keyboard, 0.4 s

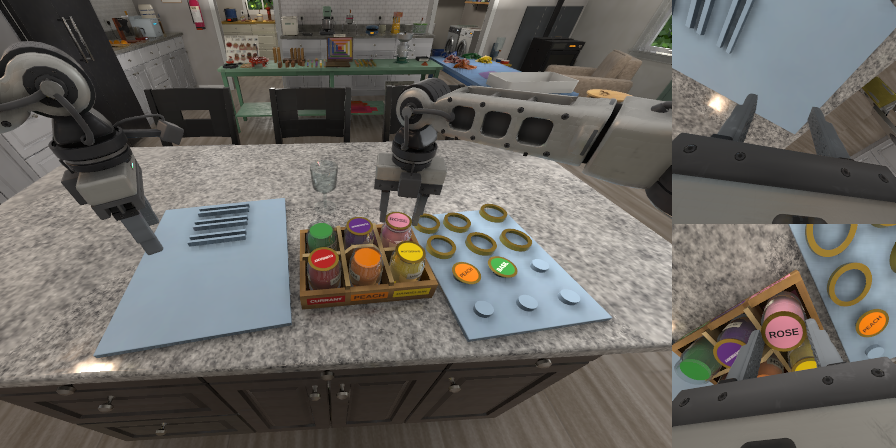R 124 326 385, 0 100 0, 99 0 -16, 52. L -287 273 288, 0 100 0, 52 0 -85, 62. Base. Head 9 42. Camera 427, 0 67 75, 100 0 0

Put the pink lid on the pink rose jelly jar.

R> f3 z15
